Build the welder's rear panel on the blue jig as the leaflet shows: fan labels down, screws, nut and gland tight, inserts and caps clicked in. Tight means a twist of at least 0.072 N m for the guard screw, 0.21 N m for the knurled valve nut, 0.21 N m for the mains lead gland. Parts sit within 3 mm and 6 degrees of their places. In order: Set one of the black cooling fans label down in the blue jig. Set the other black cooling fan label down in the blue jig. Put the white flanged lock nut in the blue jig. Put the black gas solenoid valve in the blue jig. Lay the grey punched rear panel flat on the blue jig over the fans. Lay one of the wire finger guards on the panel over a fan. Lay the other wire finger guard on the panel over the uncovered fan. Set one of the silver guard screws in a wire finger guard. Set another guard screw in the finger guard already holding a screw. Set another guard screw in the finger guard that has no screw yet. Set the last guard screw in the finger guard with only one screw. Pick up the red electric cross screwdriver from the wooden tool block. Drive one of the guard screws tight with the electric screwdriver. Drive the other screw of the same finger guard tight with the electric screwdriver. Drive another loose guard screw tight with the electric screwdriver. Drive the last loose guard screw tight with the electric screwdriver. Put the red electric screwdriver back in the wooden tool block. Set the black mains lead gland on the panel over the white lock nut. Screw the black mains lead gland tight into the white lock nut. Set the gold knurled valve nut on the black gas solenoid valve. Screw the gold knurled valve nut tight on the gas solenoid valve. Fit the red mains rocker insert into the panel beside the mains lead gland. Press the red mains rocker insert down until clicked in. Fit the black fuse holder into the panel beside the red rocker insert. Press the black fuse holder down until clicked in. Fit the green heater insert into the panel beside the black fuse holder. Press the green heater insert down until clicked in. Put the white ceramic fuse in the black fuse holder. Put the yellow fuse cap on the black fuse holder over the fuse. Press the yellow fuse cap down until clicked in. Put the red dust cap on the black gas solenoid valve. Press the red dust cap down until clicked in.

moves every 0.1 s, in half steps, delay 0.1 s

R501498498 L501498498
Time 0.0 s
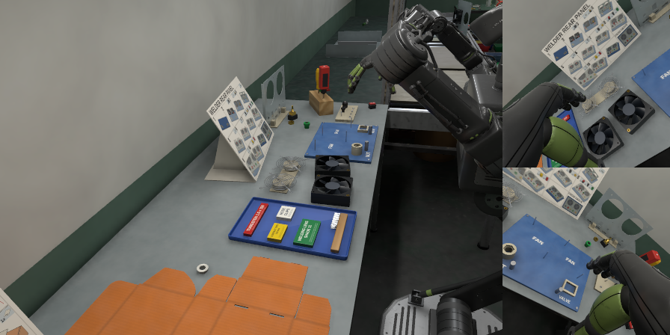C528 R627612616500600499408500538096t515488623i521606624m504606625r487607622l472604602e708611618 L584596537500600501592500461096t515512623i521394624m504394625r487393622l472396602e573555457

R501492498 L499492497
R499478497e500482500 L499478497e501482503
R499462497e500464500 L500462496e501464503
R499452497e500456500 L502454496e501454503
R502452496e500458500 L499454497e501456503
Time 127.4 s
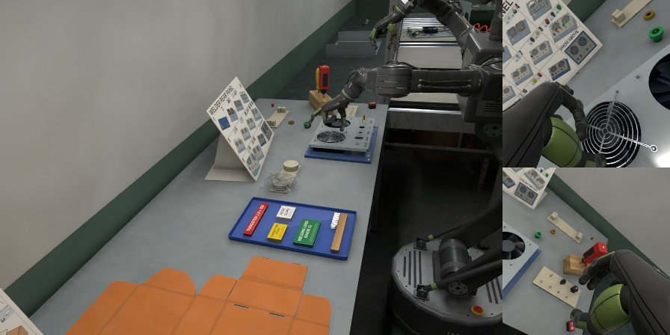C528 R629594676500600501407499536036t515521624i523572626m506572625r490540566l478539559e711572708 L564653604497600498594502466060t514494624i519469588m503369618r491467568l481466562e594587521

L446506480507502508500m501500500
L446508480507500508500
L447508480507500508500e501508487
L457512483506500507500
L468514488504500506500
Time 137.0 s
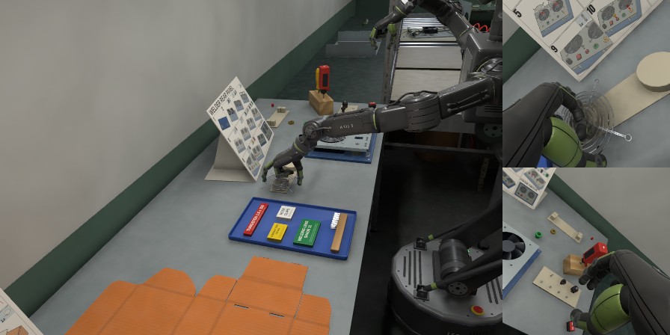C528 R629594675500600501407499536036t515521624i523572626m506572625r490540566l478539559e711572708 L517670536502600500594498466058t515495624i519469588m504377621r491467568l481466562e603599491

L503480499
L502486501
hold
hold
L502478501
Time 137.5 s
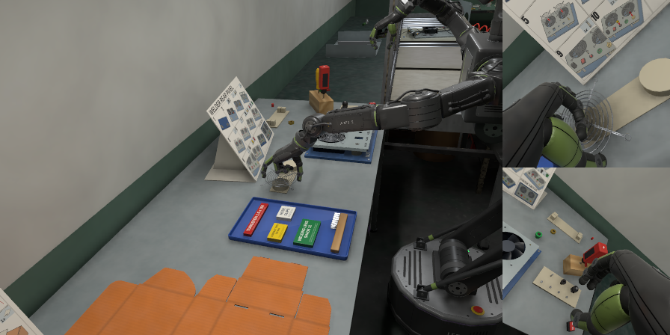C528 R629594675500600501407499536036t515521624i523572626m506572625r490540566l478539559e711572708 L517666536502600500594498466057t515495624i519469588m504377621r491467568l481466562e603598490

L506458507e499476497
L513444530
L522444558
L530460584
L534480599
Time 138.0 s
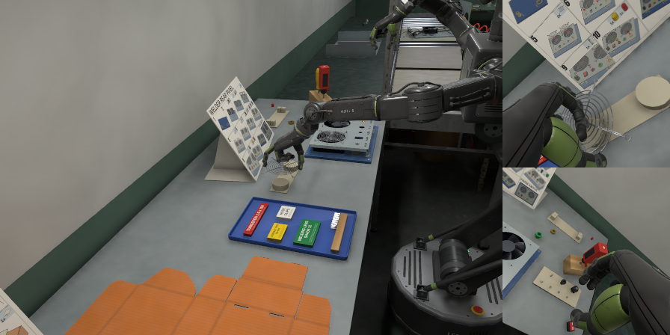C528 R629594675500600501407499536036t515521624i523572626m506572625r490540566l478539559e711572708 L519656542502600500594498466057t515495624i519469588m504377621r491467568l481466562e603593490

L535494606e479488545
L534496604e479484552
L536496604
L539496603
L541496602
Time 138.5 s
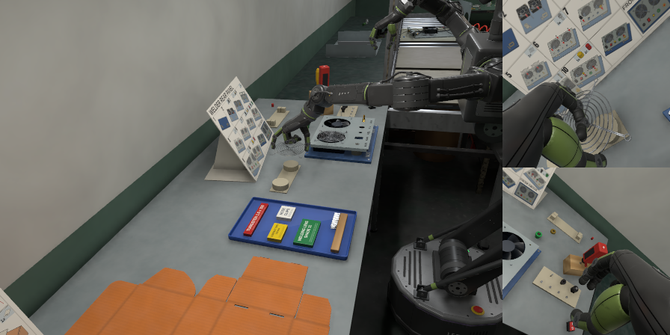C528 R629594675500600501407499536036t515521624i523572626m506572625r490540566l478539559e711572709 L528654569502600499594498466057t515495624i519469588m504377621r491467568l481466562e598589502

L543496599e483496565
L551498596e488490565
L557496592
L564496586
L570494583
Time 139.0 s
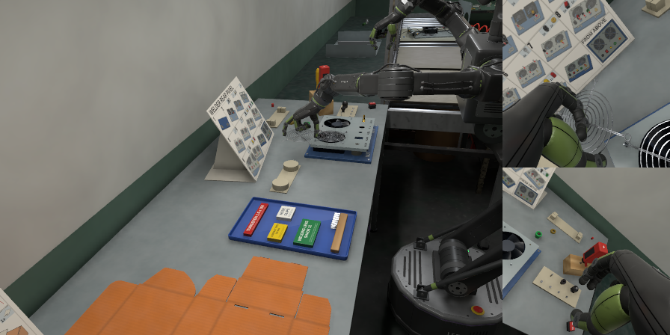C528 R629594676500600501407499536036t515521624i523572626m506572625r490540566l478539559e711572708 L541654596502600499594498466057t515495624i519469588m504377621r491467568l481466562e594588519

L574498578e497496560
L577498577e500492564
L575498576e503494565
L578500575e507496567
L578496575
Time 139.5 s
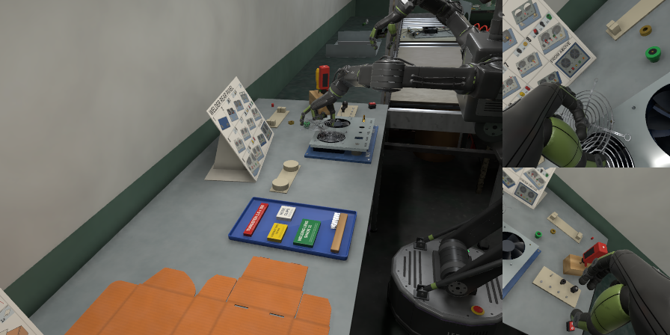C528 R629594676500600501407499536036t515521624i523572626m506572625r490540566l478539559e711572709 L560654619502600499594498466057t515495624i519469588m504377621r491467568l481466562e594586535

L578494575
L573500571
L564506562
L545514545e517506554
L528518526e512510536
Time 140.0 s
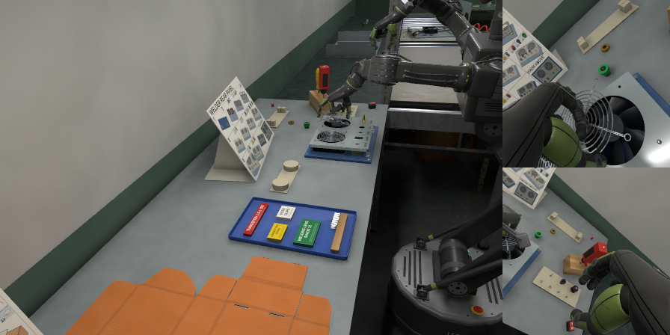C528 R629594676500600501407499536036t515521624i523572626m506572625r490540566l478539559e711571709 L580654638503600499594497466057t515495624i519469588m504377621r491467568l481466562e597587554

L512510508e505510518
L504504500502502501500e501504503
hold
L502498496
hold
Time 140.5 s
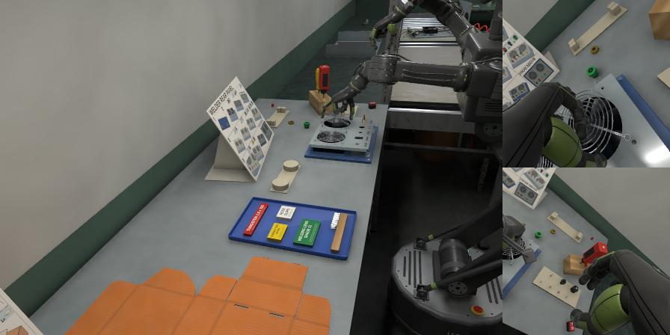C528 R629594675500600501407499536036t515521624i523572626m506572625r490540566l478539559e710571708 L583657642502600500594498465057t515495624i519469588m504377621r491467568l481466562e598588558

L503502497496498500500
L504508495491498500500
L504510495490498502500
L503508497490500502500
hold
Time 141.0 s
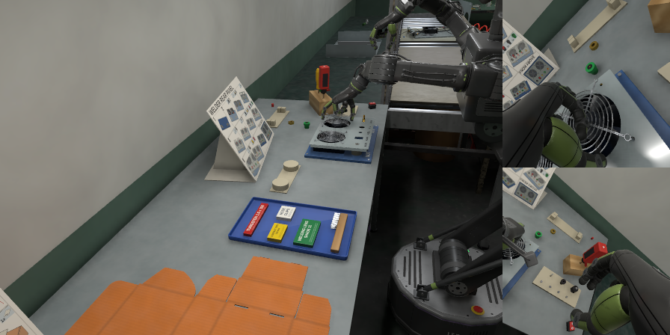C528 R629594676500600501407499536036t515521624i523572626m506572625r490540566l478539559e710571708 L584659642502600495594497467057t515495624i519469588m504377621r491467568l481466562e599589560

hold
hold
hold
L502498496
L500498496
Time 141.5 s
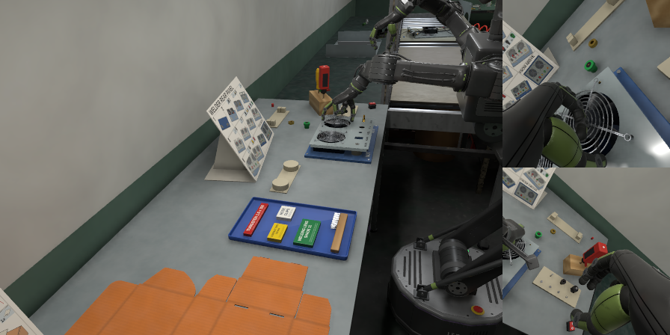C528 R629594676500600501407499536036t515521624i523572626m506572625r490540566l478539559e710571708 L584659641502600492594496466057t515495624i519469588m504377621r491467568l481466562e600589561

L500498496
hold
L502498496
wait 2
L501496498
L503496499500498500500
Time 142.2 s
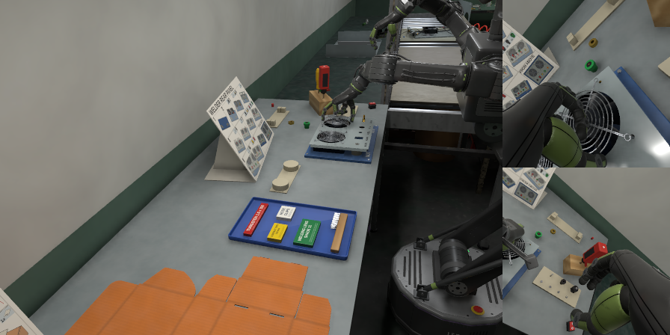C528 R629594676500600501407499536036t515521624i523572626m506572625r490540566l478539559e710571708 L584660641502600492594496466057t515495624i519469588m504377621r491467568l481466562e600589561

hold
L503500499
L501500498
hold
hold
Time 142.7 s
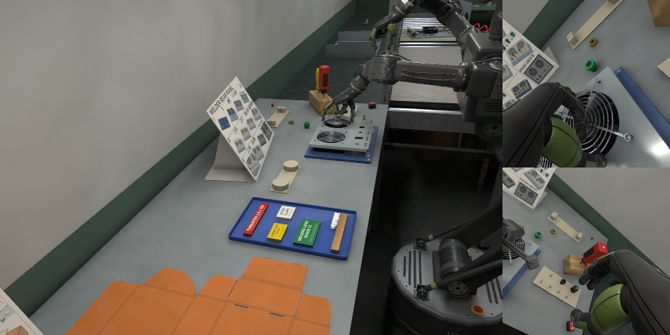C528 R629594676500600501407499536036t515521624i523572626m506572625r490540566l478539559e710571708 L584660641502600492594496467057t515495624i519469588m504377621r491467568l481466562e600589561

L502502496502502501500
L502506496
L501506498
hold
hold
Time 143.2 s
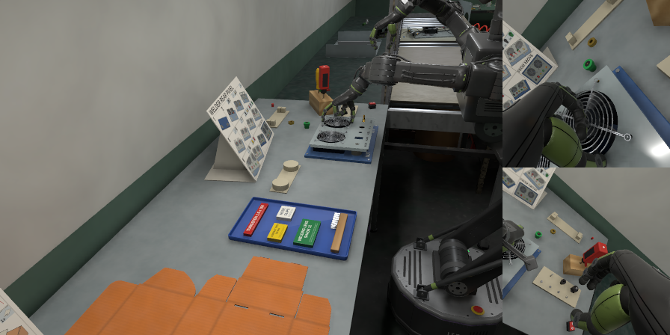C528 R629594676500600501407499536036t515521624i523572626m506572625r490540566l478539559e710571708 L584661641501600493594496466057t515495624i519469588m504377621r491467568l481466562e600590561

hold
L502500496502500501500
hold
L502502496502500501500t500499500
hold
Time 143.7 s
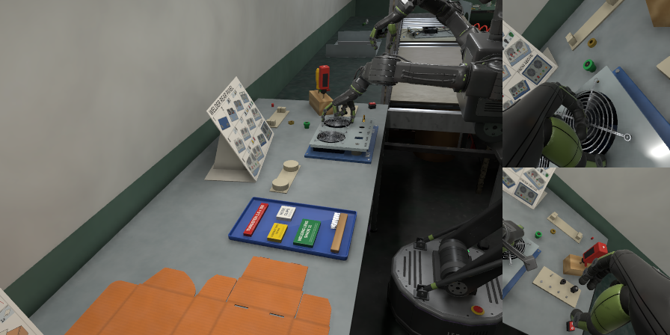C528 R629594676500600501407499536036t515521624i523572626m506572625r490540566l478539559e710571708 L584661641501600494594497466057t515495624i519469588m504377621r491467568l481466562e600590561

Lt500498500
hold
Lt499498500
Lm500497499
hold
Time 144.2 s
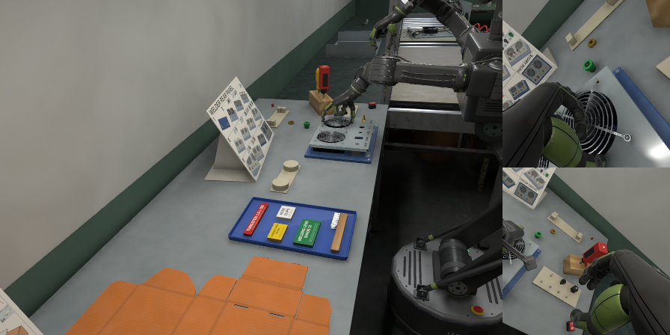C528 R629594676500600501407499536036t515521624i523572626m506572625r490540566l478539559e710571708 L584661642501600494594497466058t514495624i519469588m504377621r491467568l481466562e600590561

hold
Lm500497499
Lt499498500
Lm500497498
Lm500497498
hold
Lm500499500
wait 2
L502492495t499497501m500499500
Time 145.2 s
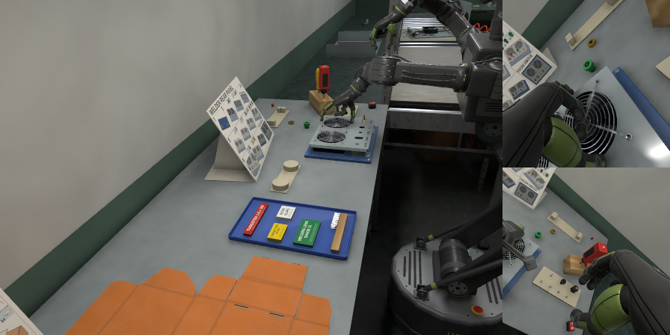C528 R629594676500600501407499536036t515521624i523572626m506572625r490540566l478539559e710571708 L584661642501600494594497466061t514495624i519469588m504369618r491467568l481466562e600590561

L505482494
L504466495t500499501
L503458497t501501500
L501458498
L501470498
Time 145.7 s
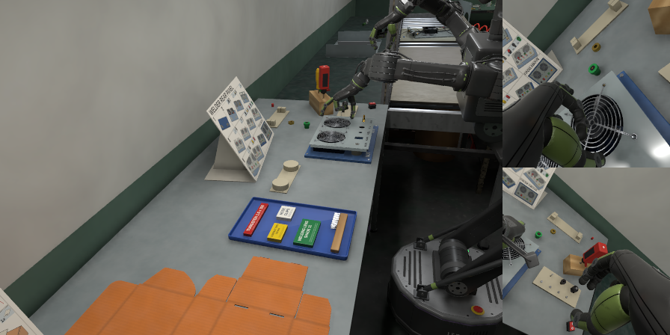C528 R629594676500600501407499536036t515521624i523572626m506572625r490540566l478539559e710571708 L585654641501600494594497466059t514493625i519469588m504368618r491467568l481466562e599587560

L501482498m500500501
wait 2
Lt500501500
hold
Rt500497501i500505501m500496498
Rt500487502i498516502m499483487
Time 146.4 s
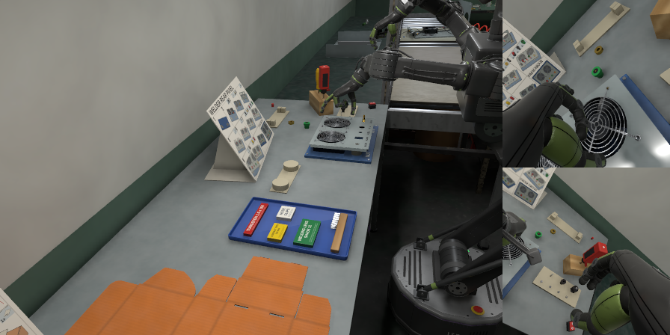C528 R629594676500600501407499536036t515521624i523572626m506572625r490540566l478539559e710571708 L585652641501600494594497466061t514494625i519469588m504368619r491467568l481466562e599585559

Rt500476501i496527500m499475471
Rt500472498i493527497m500477456
Rt500479497i493517496m501488468
Rm501497483
Rm500499494
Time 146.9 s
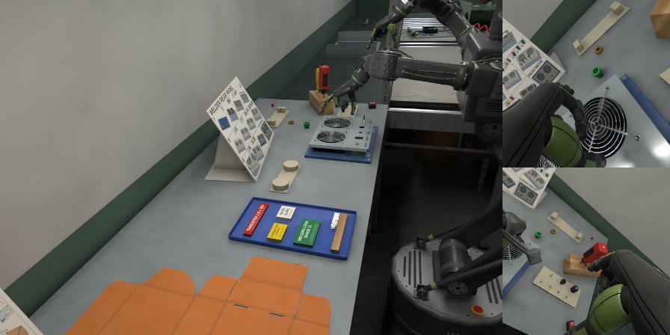C528 R629594676500600501407499536069t515490624i516605624m506543580r490540566l478539559e710571708 L585652641501600494594497466061t514494625i519469588m504368619r491467568l481466562e599585559

Rm500500495
R501498498t500505502i500495502 L502494496
R495504498t500512502i500488502 L502478496e503482499
R486514498t500512501 L501460489
R476538500499500502500t500511500i500488496 L501440470
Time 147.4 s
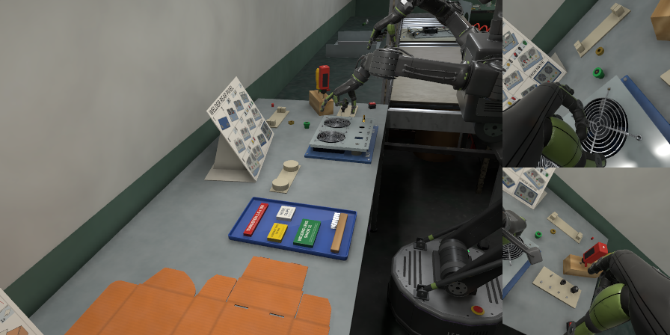C528 R628595676500600501407499536060t515494624i515596626m506543574r490540566l478539559e710572708 L585649641501600494594497466061t514494625i519469588m504368619r491467568l481466562e600584559

R469566501i500491492 L500430447
R465582499i501488483 L499432425503500499500
R463588499499500502500t500501497i501489485 L500442410e488462411
R463590499t500506493i501490491 L501446402503500499500e493464404
R464592501499498502500t501511485i501490498 L501448402e498470403
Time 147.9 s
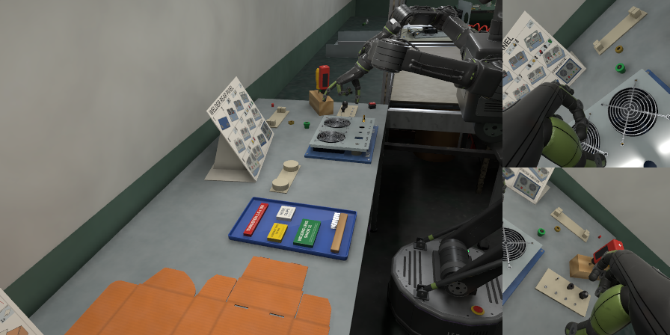C528 R619615677499600500407499536041t515504624i516577608m506543574r490540566l478539559e706576710 L584633624500600496594498466061t514494625i519469588m504368619r491467568l481466562e597574543

R464592501498498504500t501510484i502488500 L499450401501500498500e504478401
R462592500t500509488i501490500 L501450402501500498500e511482399
R462592502t501509495e461518500 L502448400e518486398
R462592502t501512499e457518498 L500450399501500498500e524490399
R462590500498500504500t501511500e455524497 L499450401503500499500e531494400
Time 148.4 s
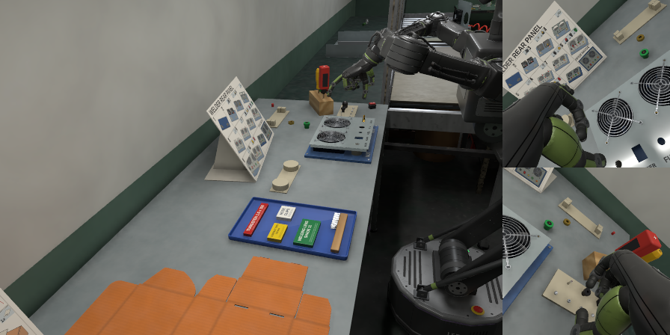C528 R609641678498600500406498535017t516521607i518564608m506543574r490540566l478539559e698582710 L584619597500600497594499466061t514494625i519469588m504368619r491467568l481466562e599568515

R462590500t501508500e452528494 L498450403
R464586501t500501498i501494497m500501499r500500499 L501448402501500498500
R471578500t500499500i500499500m500501500r499500500 L501448402501500498500
R480558500t500501500i500499500r499500500 L499450401503500499500
R489538499t501508497i501493497m500500499r500500498l501500499 L500452403
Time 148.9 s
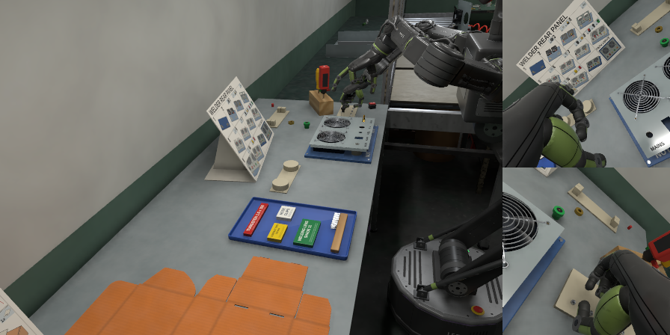C528 R600664679497600499406498535008t517529606i518561607m506544573r490540566l478539559e686589709 L583606571500600499594499466061t514494625i519469588m504368619r491467568l481466562e609568488

R496518500t500502500i500501500m500500501r501500500l501500500 L501452406
L502454415501500498500
R502498501499500502500r500500501l500500501 L500464436
L501476459500500500500
L500488480
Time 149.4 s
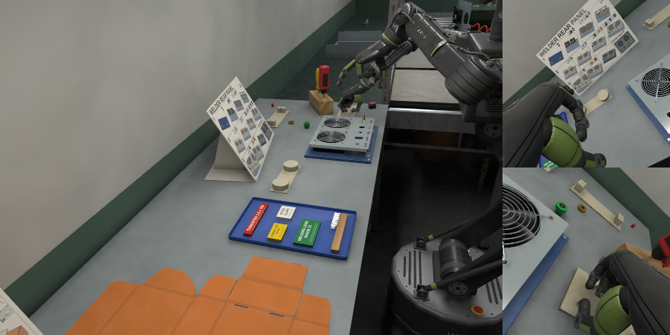C528 R599667679496600499406497535006t517531606i518562607m506544574r490540566l479539559e684592708 L583595550501600501594500466061t514494625i519469588m504368619r491467568l481466562e622575471

L501496494
hold
hold
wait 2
L504498502
hold
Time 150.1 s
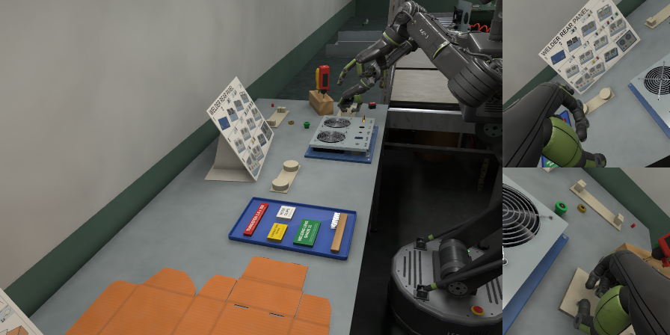C528 R598667679496600499406497535007t517531606i518562607m506544574r490540566l479539559e684592708 L583595548501600501594499466061t514494625i519469588m504368619r491467568l481466562e623575470

hold
hold
R503512503502502501500
R506526507504502500500
R507530508
R506524505
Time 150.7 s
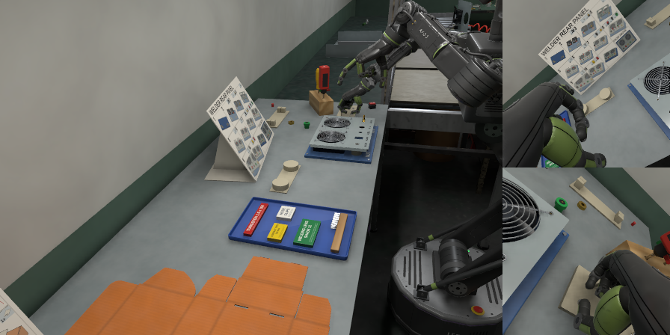C528 R599670680496600501407496536007t517531606i518562607m506544574r490540566l479539559e684594708 L583595549501600501594499466061t514494625i519469588m504368619r491467568l481466562e623575470

R504514502
hold
hold
hold
Rt500505500i500495500
hold
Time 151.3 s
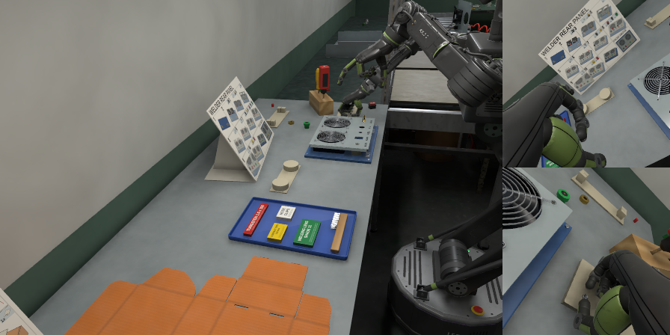C528 R599674680497600501407496536007t517531606i518562608m506544574r490540566l479539559e683596708 L583595549501600501594499466061t514494625i519469588m504368619r491467568l481466562e623575470

R502498501
Ri500495500
Rt500501500
Rt500496500i500495500
Rt500498500i500499500
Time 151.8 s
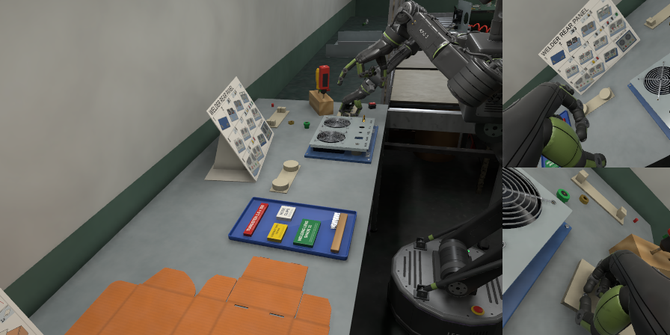C528 R599674680497600501407496536000t517536607i519555608m506544574r490540566l479539559e684596708 L583595549501600501594499466061t514494625i519469588m504368619r491467568l481466562e623575470

Rt500501499i500498499m500500498r500500499l500500499
Rm500500497r500500497l500500498
Rt500504500i500497500m500500501r500500501l500500501
Rt500501499i500498499m500500501r500500501l500500501
Rt501502499m500500499r500500499l501500499
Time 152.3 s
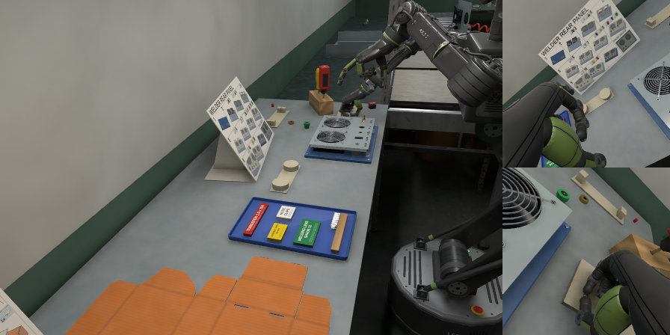C528 R599674681496600501407496536000t517535607i519554609m506543573r490540565l478539559e684596708 L583595549501600501594499466061t514494625i519469588m504368619r491467568l481466562e623575470

Rm500500497
Rm500500497r500500497l501500497
Rt500502499m500500498r500501498
R503494499e497492501
R502492501
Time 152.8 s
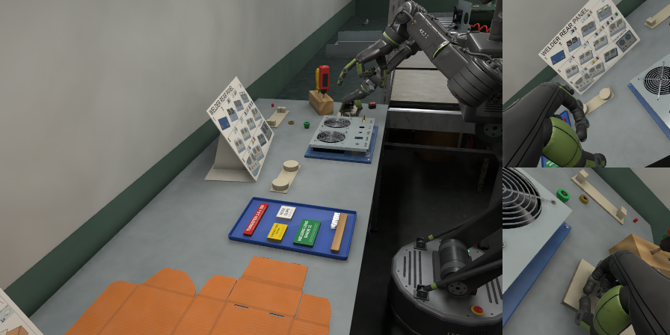C528 R599674681497600501407496536000t518535607i519554608m506544570r490541563l479539556e684596708 L583595549501600501594499466061t514494625i519469588m504368619r491467568l481466562e623575470

R500490500
R500490500
hold
R503496499
hold
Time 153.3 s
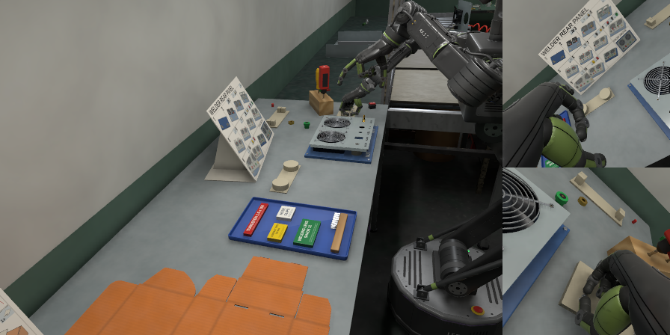C528 R599672681497600501407496536000t518535607i519554608m506544570r490541562l479539556e683594708 L583595549501600501594499466061t514494625i519469588m504368619r491467568l481466562e623575470

hold
R502492501
R502488501
R503486499
R503484499
R502474501
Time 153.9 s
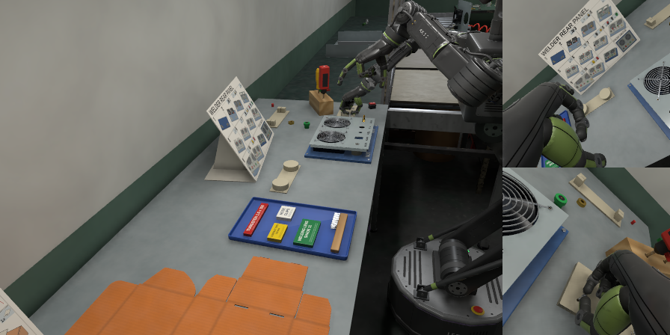C528 R599671681497600501407496536000t518535607i519554608m506544570r490541562l479539556e684593708 L583595549501600501594499466061t514494625i519469588m504368619r491467568l481466562e623575470

R502460501
R502436496502500501500
R499420488e502462496
R491422463 Le503496499
R482438434
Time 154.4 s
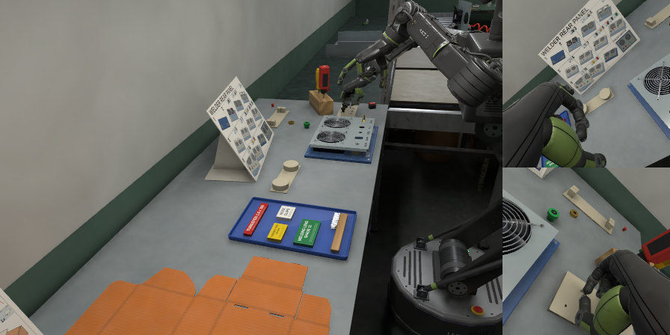C528 R599658680496600502407495536000t518535607i519554608m506544570r490541562l479539556e686588708 L583595549501600501594499466061t514494625i519469588m504368619r491467568l481466562e623575470

R473462415
R473488406
R471498401
R472500402e414494448
R472498403e418492443
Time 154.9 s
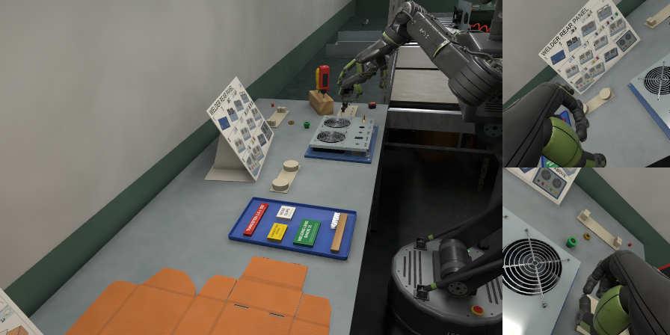C528 R592649657496600502407496536000t518535607i519554608m506544570r490541562l479539556e669583701 L583595548501600500594499466061t514494625i519469588m504368619r491467568l481466562e623575470

R472498403e423496438
R472500402498500499500e424500430 L504498502
R472498403e431502429
R472496403e436504424
R472498403e440508420
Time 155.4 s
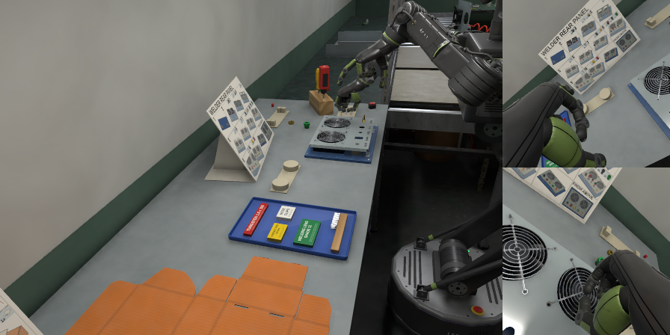C528 R583649631497600501407496536000t518535607i519554608m506544570r490541562l479539556e649582683 L583595548501600501594499466061t514494625i519469588m504368619r491467568l481466562e623575470

R473498404e446508416
R473500404e452506412
R473500406
R473504411 L504496502
R478520424
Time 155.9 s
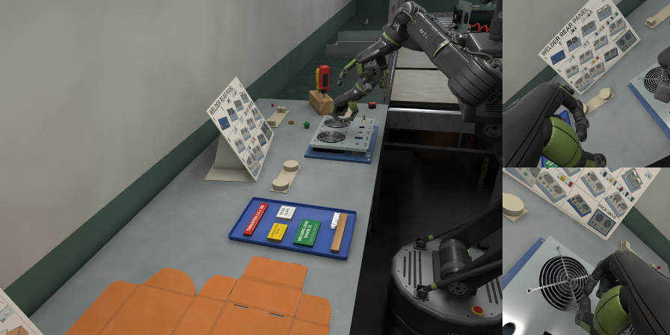C528 R575650605497600501407496536000t518535607i519554608m506544570r490541562l479539556e635583661 L583595548501600501594499466061t514494625i519469588m504368619r491467568l481466562e623574470

R483534442e481552445
R491538467e489564471
R499532488e496556489 Le501502498
R503518499e498532495
Le501502498
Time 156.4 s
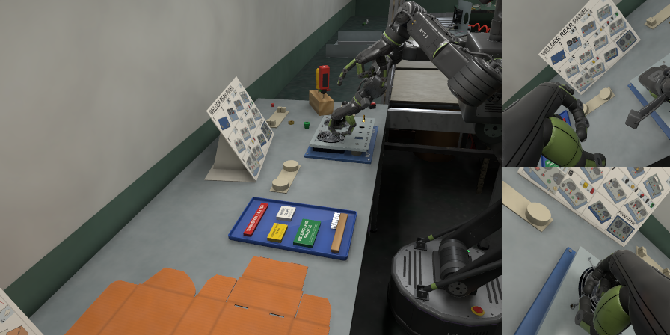C528 R570658592497600502407497536000t518535607i519554608m506544570r490541562l479539556e631596649 L583595548501600501594499466061t514494625i519469588m504368619r491467568l481466562e623574470

hold
hold
hold
hold
R503496503
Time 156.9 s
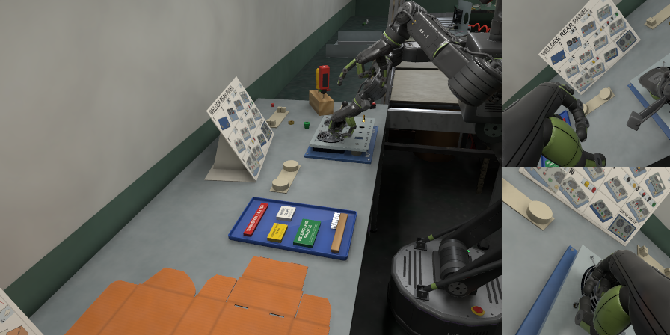C528 R570659591497600502407496536000t518535607i519554608m506544570r490541562l479539556e631596648 L583595548501600501594500466061t514494625i519469588m504368619r491467568l481466562e623574470

R502496505
hold
hold
hold
R507502499499500502500e500516500
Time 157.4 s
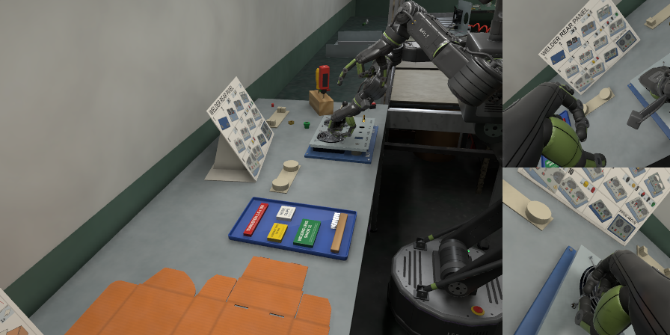C528 R570659592497600502407496536000t518535607i519554608m506544570r490541562l479539556e631596649 L583595548501600501594499466061t514494625i519469588m504368619r491467568l481466562e623574470

R511506496498500505500e501526503
R512508497499500506500e503530503
R510504498499500506500e503522503
R506504501
hold
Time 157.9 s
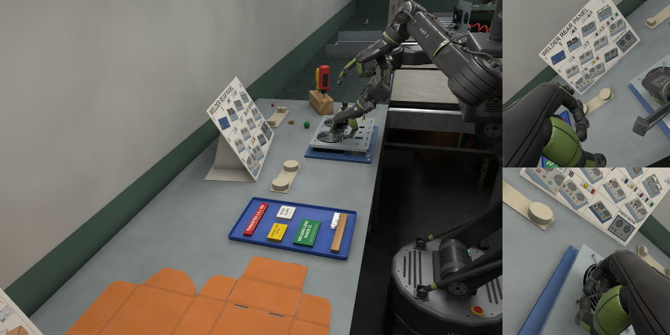C528 R572661591493600501407493536000t518535607i519554608m506544570r490541562l479539556e631601650 L583595548501600501594500466061t514494625i519469588m504368619r491467568l481466562e623574470

hold
R504496502
R504494502e502512501
R504496502e504522502
R502500501e503522499
hold
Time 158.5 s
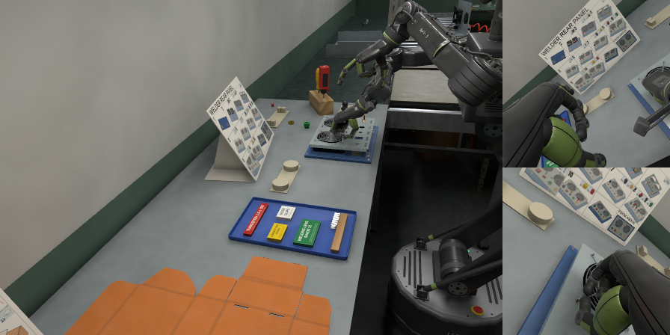C528 R572660591493600501407493536000t518535607i519554608m506544570r490541562l479539556e632604651 L583595548501600501594500466061t514494625i519469588m504368619r491467568l481466562e623574470

R504500502
hold
hold
R502500501
R502504501e502518496
